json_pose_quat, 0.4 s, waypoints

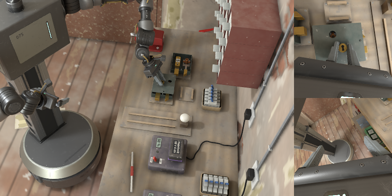R 353 -97 283, -30 69 -66, 94 32 -10, 110. L 536 429 75, 55 15 -82, 26 -97 -1, 23. Base. Camera 1265 -528 1431, -41 47 -78, 74 67 1
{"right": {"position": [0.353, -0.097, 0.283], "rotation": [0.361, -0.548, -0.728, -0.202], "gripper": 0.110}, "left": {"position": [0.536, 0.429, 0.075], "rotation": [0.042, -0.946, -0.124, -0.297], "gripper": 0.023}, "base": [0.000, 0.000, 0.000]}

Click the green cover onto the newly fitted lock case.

{"right": {"position": [0.354, -0.097, 0.283]}, "left": {"position": [0.533, 0.427, 0.074], "rotation": [0.040, -0.945, -0.126, -0.298], "gripper": 0.000}, "base": [0.000, 0.000, -0.001]}
